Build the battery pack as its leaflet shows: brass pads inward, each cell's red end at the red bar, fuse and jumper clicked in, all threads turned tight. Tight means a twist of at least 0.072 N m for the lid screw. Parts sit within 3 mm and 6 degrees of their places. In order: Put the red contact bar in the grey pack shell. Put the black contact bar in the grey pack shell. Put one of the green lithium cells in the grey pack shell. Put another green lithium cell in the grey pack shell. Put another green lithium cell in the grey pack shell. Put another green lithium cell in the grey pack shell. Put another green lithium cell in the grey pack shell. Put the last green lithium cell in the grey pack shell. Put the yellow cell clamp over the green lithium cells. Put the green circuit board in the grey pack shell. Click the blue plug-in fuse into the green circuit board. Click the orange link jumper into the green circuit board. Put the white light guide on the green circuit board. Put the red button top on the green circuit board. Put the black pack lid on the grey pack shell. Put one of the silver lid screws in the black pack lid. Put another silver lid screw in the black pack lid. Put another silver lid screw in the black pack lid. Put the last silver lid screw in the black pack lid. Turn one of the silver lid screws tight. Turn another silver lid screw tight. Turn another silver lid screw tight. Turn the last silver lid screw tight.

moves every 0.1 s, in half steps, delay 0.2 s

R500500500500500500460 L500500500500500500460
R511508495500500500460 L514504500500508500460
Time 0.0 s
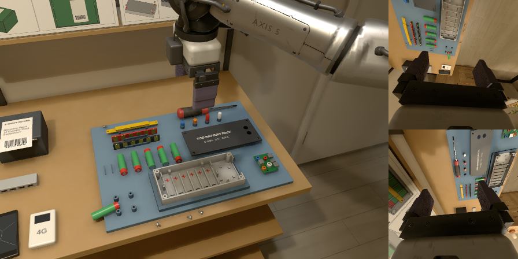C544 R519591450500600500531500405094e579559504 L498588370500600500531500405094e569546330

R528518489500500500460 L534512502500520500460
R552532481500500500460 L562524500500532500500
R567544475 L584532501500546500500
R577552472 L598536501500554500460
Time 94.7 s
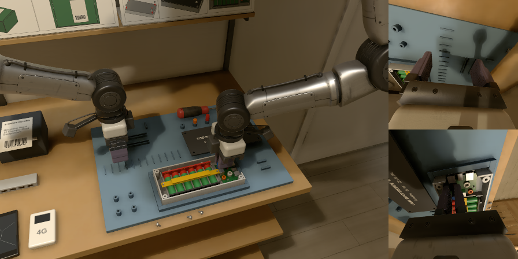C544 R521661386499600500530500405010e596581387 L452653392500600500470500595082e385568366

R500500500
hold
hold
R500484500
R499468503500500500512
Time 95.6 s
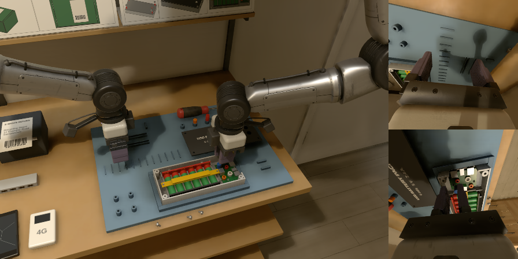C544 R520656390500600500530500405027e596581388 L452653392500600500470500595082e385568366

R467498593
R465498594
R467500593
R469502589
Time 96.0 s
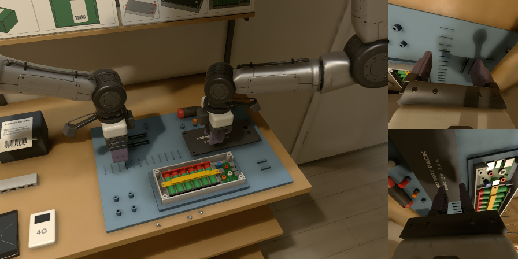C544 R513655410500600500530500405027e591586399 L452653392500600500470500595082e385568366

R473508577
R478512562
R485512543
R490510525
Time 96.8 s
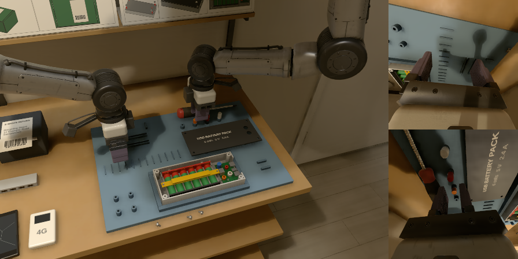C544 R506658430500600499530500405027e582589411 L452653392500600500470500595082e385568366

hold
R500510500502500499494
R501520502
R500520500
R500514500
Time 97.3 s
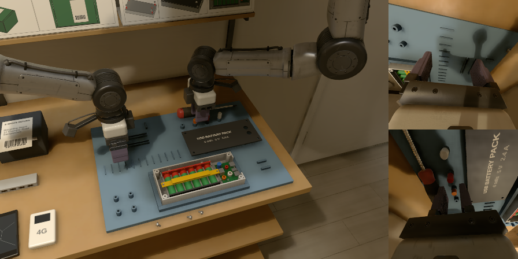C544 R506661430500600500530500405022e582590411 L452653392500600500470500595082e385568366

R500508500
hold
hold
R500500500500500500479
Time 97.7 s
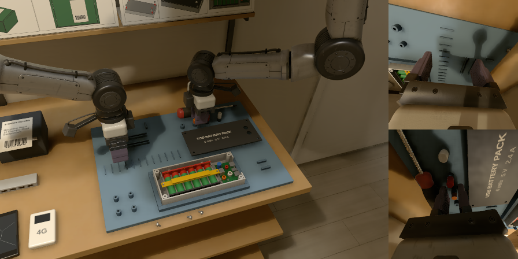C544 R506662430500600500530500405021e581590411 L452653392500600500470500595082e385568366

hold
hold
hold
hold
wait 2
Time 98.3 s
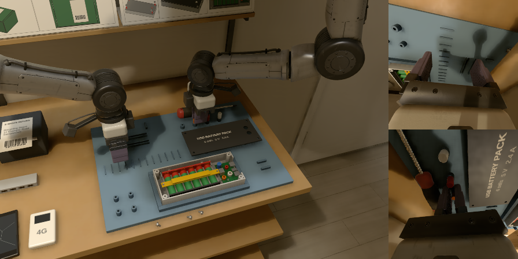C544 R506662430500600500530500405010e581590411 L452653392500600500470500595082e385568366

hold
R500488500
R500474500
R500464500
R502458496
R505466482
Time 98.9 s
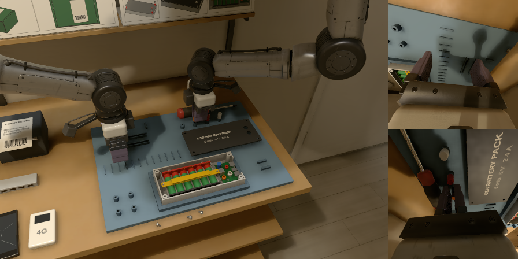C544 R506659430500600500530500405010e582589411 L452653392500600500470500595082e385568366

R512482464
R522494438
R529498417
R531500408
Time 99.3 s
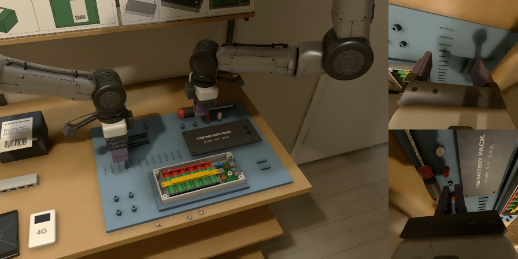C544 R509652423500600500530500405010e587588406 L451653393500600500470500595082e385568366

R531500408
R531500408
R533500407
R531500408
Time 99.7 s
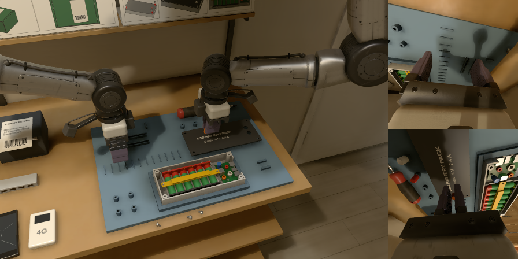C544 R515652405500600500530500405010e594584394 L452653392500600500470500595082e385568366

R531500411
R528502422
R523506440
R512512464
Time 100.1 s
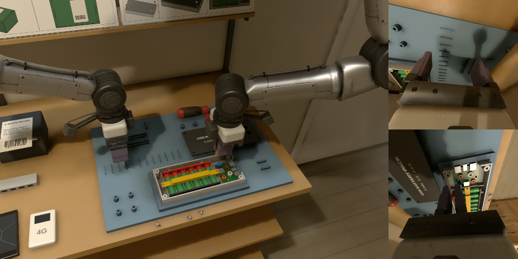C544 R522652383500600500530500405010e599579384 L452653392500600500470500595082e385568366

R505518482
hold
R501504502
hold
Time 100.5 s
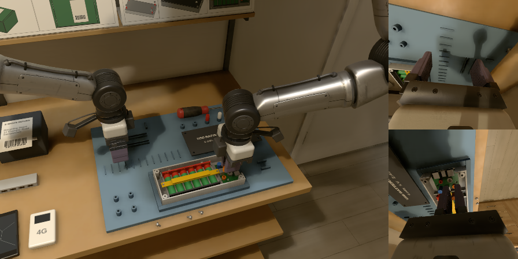C544 R524655378500600500530500405010e599578382 L452653392500600500470500595082e385568366

hold
hold
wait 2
R500512500
R500524500
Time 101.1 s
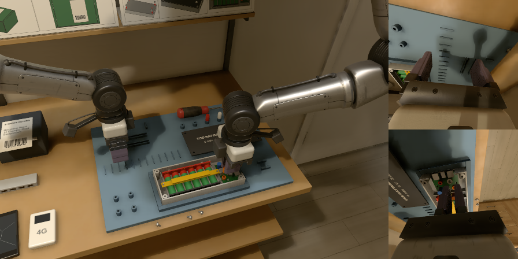C544 R524655378500600500530500405010e599578382 L452653392500600500470500595082e385568366

R498522501
R499514498
R499512498
R500512500
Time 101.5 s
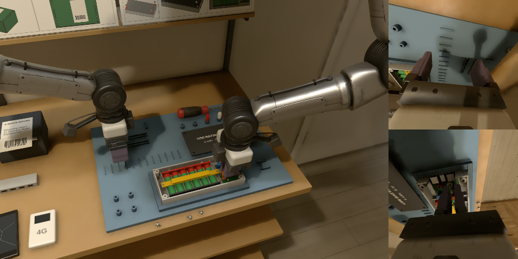C544 R524660378500600500530500405010e597579383 L452653392500600500470500595082e385568366

R500510500
R500512500
hold
hold
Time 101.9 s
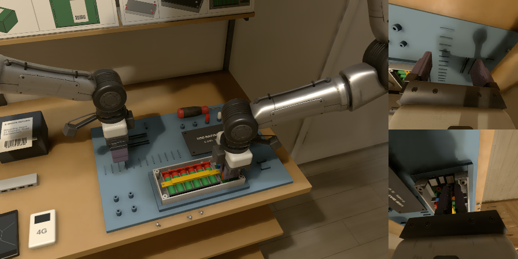C544 R524661378500600500530500405010e597579383 L452653392500600500470500595082e385568366

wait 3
R500506500
R500502500499500498510
R500500500499500498505
hold
hold
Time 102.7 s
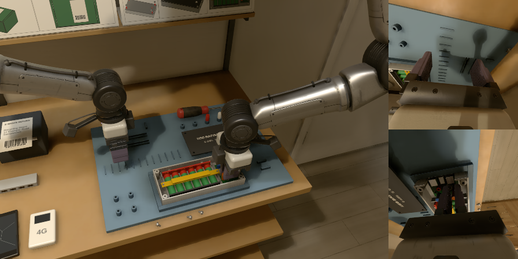C544 R524661378500600500530500405010e597579383 L452653392500600500470500595082e385568366

hold
hold
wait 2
R500480500
R499462503500502500512
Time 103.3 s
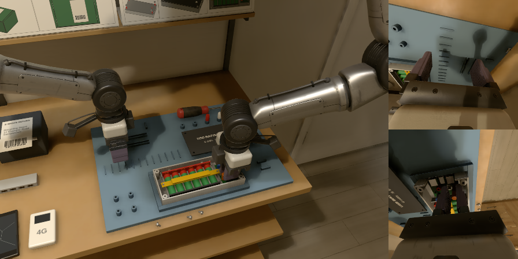C544 R524661378500600500530500405015e597579383 L452653392500600500470500595082e385568366

R501468516500512500500
R500484536500526500500
R496494564500548500500
R496496586500568500500
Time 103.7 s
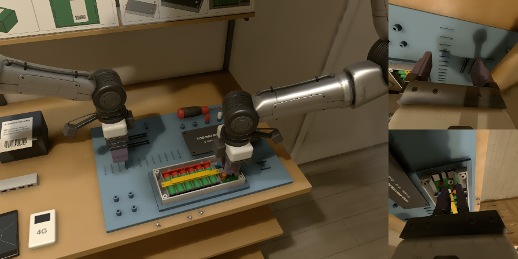C544 R524655380500600499524499403016e599578382 L452653392500600500470500595082e385568366

R496498600502578499500
R495500606502584499500e475510495
R494502609501586502500
R494500609501586502500
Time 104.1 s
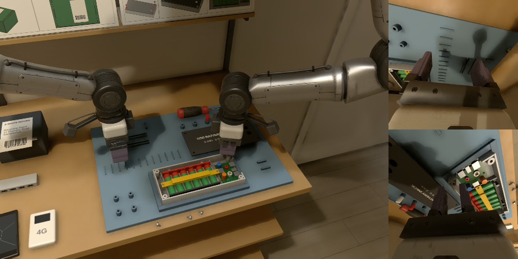C544 R523654400501600500472500404027e596579381 L452653392500600500470500595082e385568366

R496500600500580500500
R495500591502572499500
R495504577502560499500
R498508559500546500500
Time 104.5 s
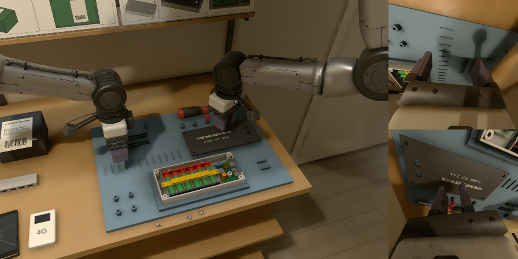C544 R522654423500600499420499439027e585582380 L452653392500600500470500595082e385568366

R500510540500532500500
R499506524502520499500
R498504511
R499502503500502500500
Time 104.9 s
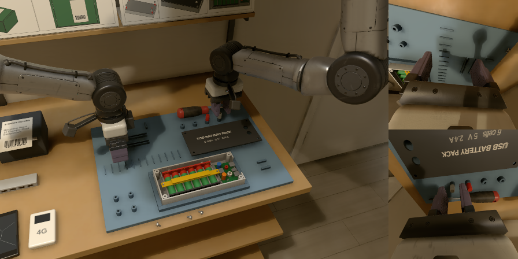C544 R522656434500600500405500468027e578585381 L452653392500600500470500595082e385568366

hold
hold
hold
R501510502500498500494
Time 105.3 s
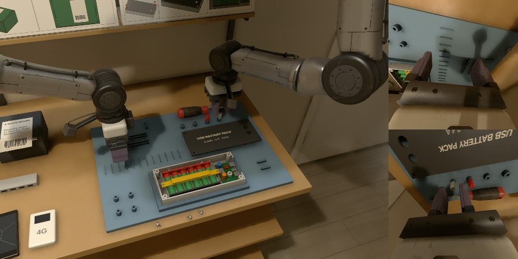C544 R522656435500600500405500470027e578585381 L452653392500600500470500595082e385568366

R502522503
R502522503
R500516500
R500510500
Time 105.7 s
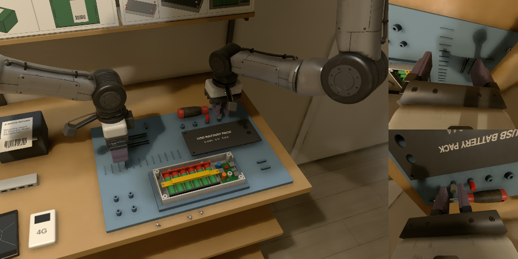C544 R522660436500600500405500469021e577585382 L452653392500600500470500595082e385568366

hold
hold
R500498500500500500479
hold
hold
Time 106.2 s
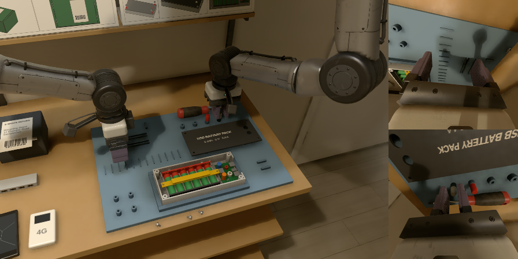C544 R522661436500600500405500469021e577586383 L452653392500600500470500595082e385568366

hold
hold
hold
hold
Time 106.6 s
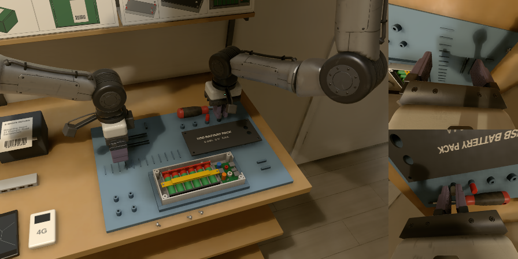C544 R522661436500600500405500469010e577586383 L452653392500600500470500595082e385568366

hold
R500490500
R500476500
R500462500
R501458497
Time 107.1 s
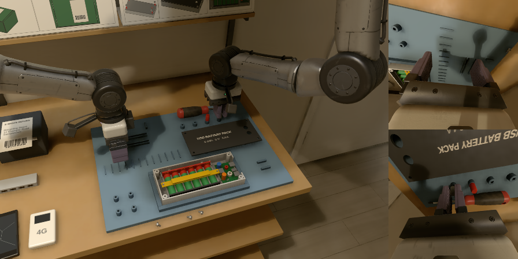C544 R522659436500600500405500469010e578585382 L452653392500600500470500595082e385568366

R501468480
R503482460
R505492435
R506498413
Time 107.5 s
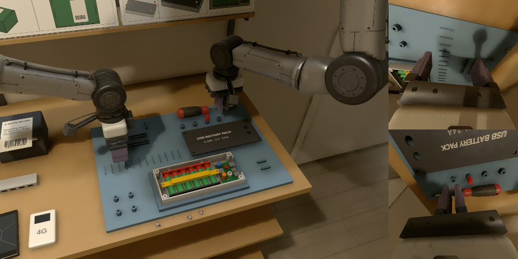C544 R522651431500600500405500469010e580583377 L452653392500600500470500595082e385568366

R506500403
R505500401e521462444
R505500401
R506500403
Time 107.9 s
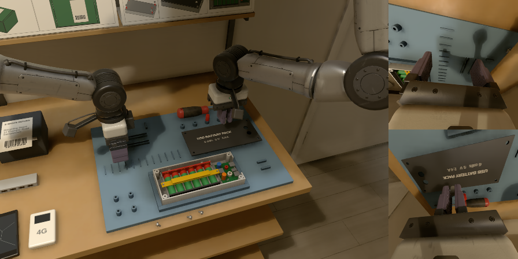C544 R523651414500600500405500469010e583575364 L452653392500600500470500595082e385568366

R506500403
R506500406
R506502417
R503506434
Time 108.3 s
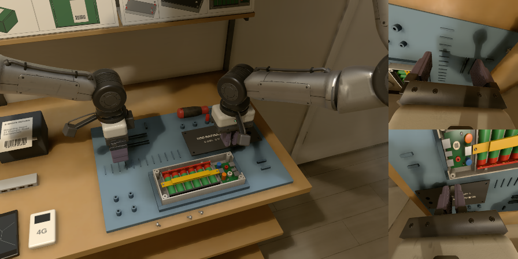C544 R524651392500600500405500469010e586566353 L452653392500600500470500595082e385568366

R501512461
R502516484
R502512496
R500504500
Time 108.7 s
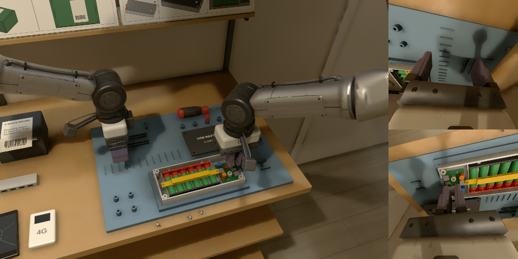C544 R525653380500600500405500469010e586562349 L452653392500600500470500595082e385568366

hold
hold
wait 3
R500512500
R498522501
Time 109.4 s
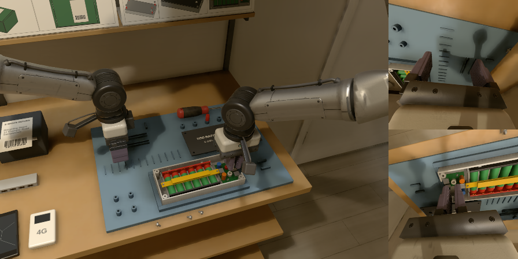C544 R525654380500600500405500469010e585562349 L452653392500600500470500595082e385568366

R498520501
R499514498
R502512499
R500510500
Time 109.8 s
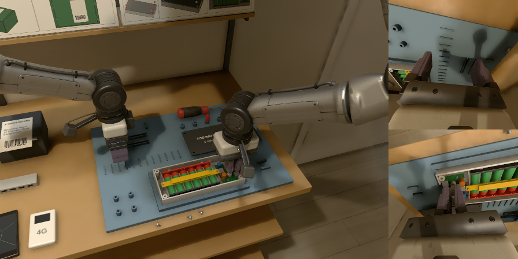C544 R525658380500600500405500469010e584564350 L452653392500600500470500595082e385568366

hold
hold
hold
hold
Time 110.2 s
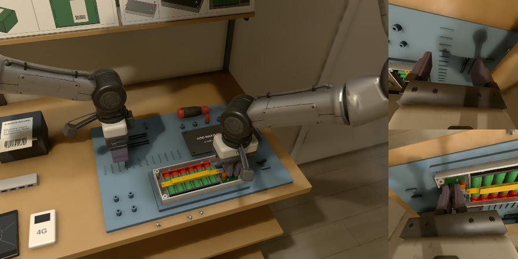C544 R525659380500600500405500469010e584565351 L452653392500600500470500595082e385568366

R501500502500500500510
R500500500500500500504
R500500500
hold
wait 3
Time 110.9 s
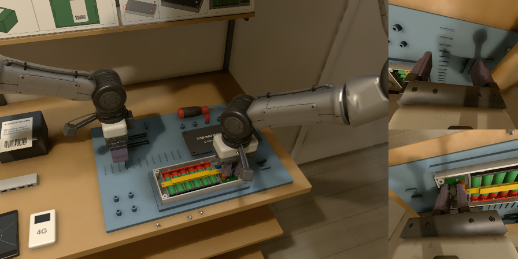C544 R525659380500600500405500469014e584565351 L452653392500600500470500595082e385568366

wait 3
R500484500
R500470504500500500513e512492497
R495474522
R489486545
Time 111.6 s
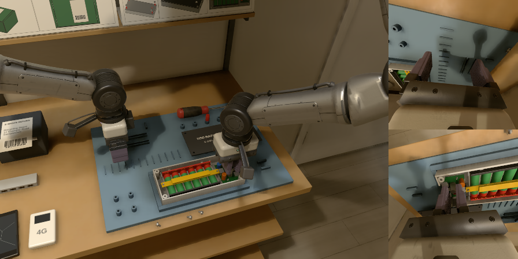C544 R525655381500600500405500469014e585564350 L452653392500600500470500595082e385568366

R480492575
R475498597
R472500608
R472500608
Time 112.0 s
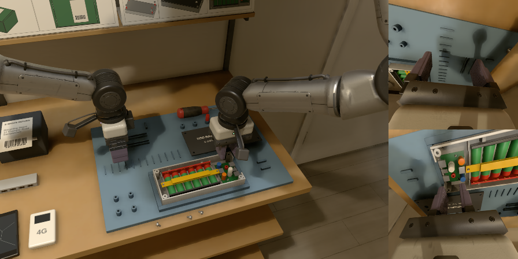C544 R521654396500600500405500469027e582570356 L452653392500600500470500595082e385568366

R474500607
R475500605e471546569
R477504593
R482508579
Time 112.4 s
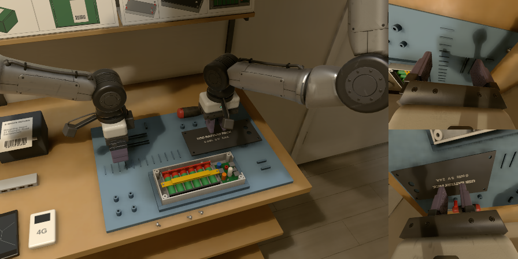C544 R516654419500600500405500469027e575581370 L452653392500600500470500595082e385568366

R487510554
R492508532
R497506514
hold
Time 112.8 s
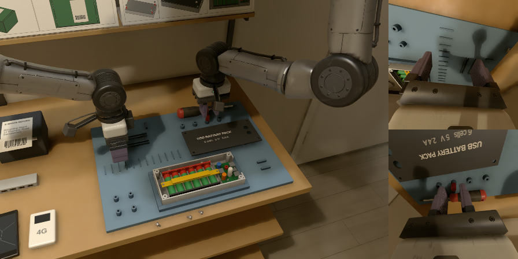C544 R513656432500600500405500469027e571586380 L452653392500600500470500595082e385568366

hold
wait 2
R500512500500500500494
R499522498
R497522499
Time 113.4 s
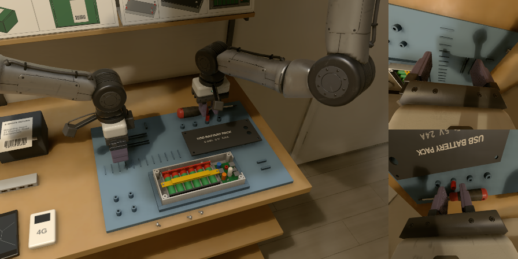C544 R513657433500600500405500469027e570586380 L452653392500600500470500595082e385568366

R500516500
R500510500
hold
hold
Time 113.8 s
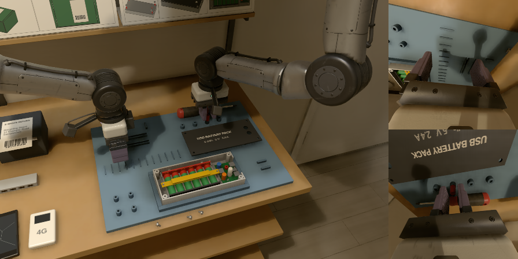C544 R512661433500600500405500469021e570586381 L452653392500600500470500595082e385568366

R500498500500500500479
hold
R502500499
hold
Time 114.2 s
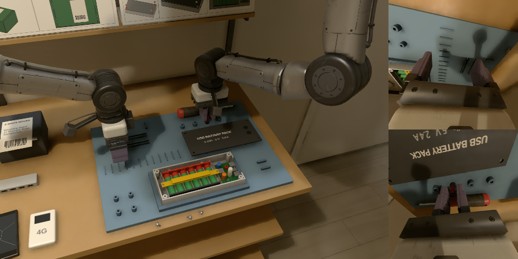C544 R512661433500600500405500469011e569586381 L452653392500600500470500595082e385568366

hold
hold
R500490500
R500476500
R500462500
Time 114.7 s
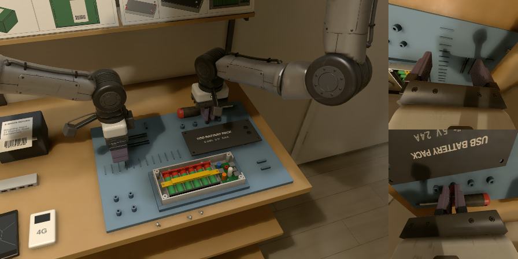C544 R512660433500600500405500469010e570586381 L452653392500600500470500595082e385568366

R501458497
R504468481
R509482459
R516492430
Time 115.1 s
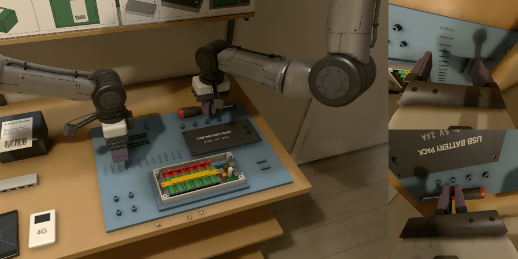C544 R513652432500600500405500469010e571585378 L452653392500600500470500595082e385568366

R522498409
R524500401
R525500398
R524500401e536454446
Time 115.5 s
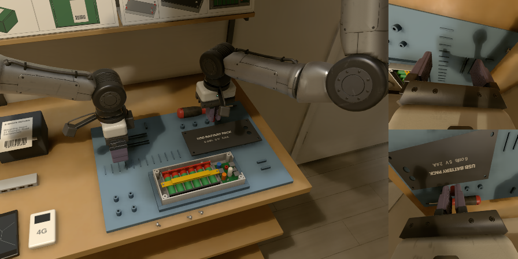C544 R516651415500600500405500469010e577577365 L452653392500600500470500595082e385568366

R522500402e533454452
R520502413e526458459
R516504430
R511512457
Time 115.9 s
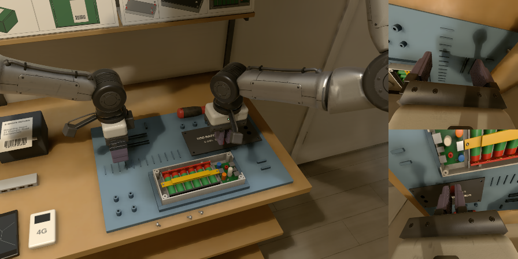C544 R521651393500600500405500469010e584567354 L452653392500600500470500595082e385568366

R504518481
R501514494
hold
hold
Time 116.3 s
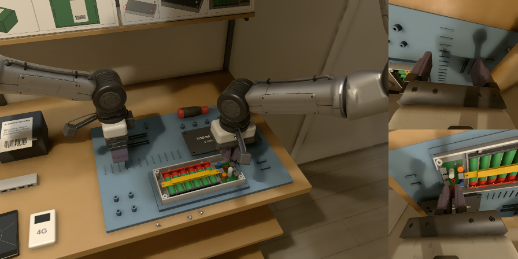C544 R523654385500600500405500469010e585565352 L452653392500600500470500595082e385568366

hold
hold
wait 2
R498512501
R499522503
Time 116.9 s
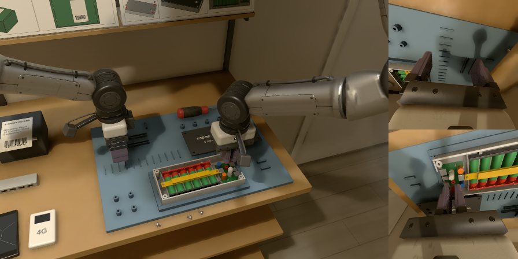C544 R523654385500600500405500469010e585565352 L452653392500600500470500595082e385568366

R499522503
R500516500
R500512500
R500508500
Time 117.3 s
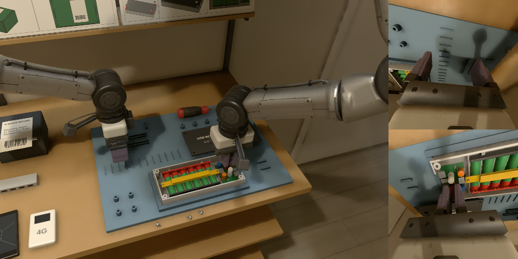C544 R523658385500600500405500469010e583567354 L452653392500600500470500595082e385568366

R500504500
hold
hold
R500500500500500500510
R500500500500500500504
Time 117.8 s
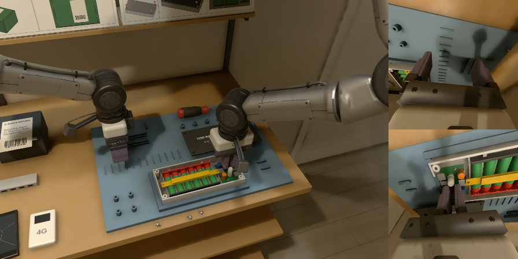C544 R523659386500600500405500469010e583568354 L452653392500600500470500595082e385568366

hold
hold
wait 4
R500484500 L527500509
R502470503500498500540 L555502519
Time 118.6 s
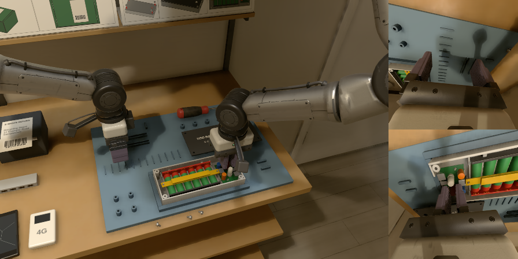C544 R523659386500600500405500469014e583568354 L452653393500600500470500595082e385568366

R513474513502488499540 L582502528
R521484525502472499540 L598502534501500497500e569554534
R534492545500450500540 L607502536e577554538
R547496562501432502540 L604504535e583548537
